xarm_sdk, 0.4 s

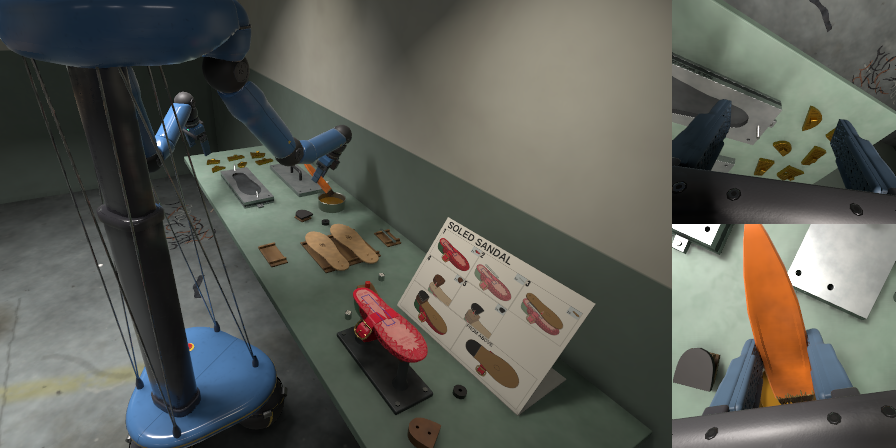R 624 -177 945, -1 45 -89, 100 3 0, 42. L 492 343 1007, 28 9 -95, 17 97 14, 94. Base. Camera -746 -951 1641, 77 38 -51, 46 -89 4
right.set_servo_cartesian([624.0, -177.5, 944.6, 179.7, -27.0, 92.1])
right.set_gripper_position(384)
left.set_servo_cartesian([492.2, 342.7, 1007.0, 171.4, 15.1, 167.6])
left.set_gripper_position(850)
base.move(0.0, 0.0, 0.0)

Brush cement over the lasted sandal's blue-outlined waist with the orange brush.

right.set_servo_cartesian([624.1, -189.3, 906.9, 179.4, -26.8, 92.3])
right.set_gripper_position(295)
left.set_servo_cartesian([492.0, 342.6, 1007.1, 171.4, 15.1, 167.6])
base.move(0.0, 0.1, 0.0)
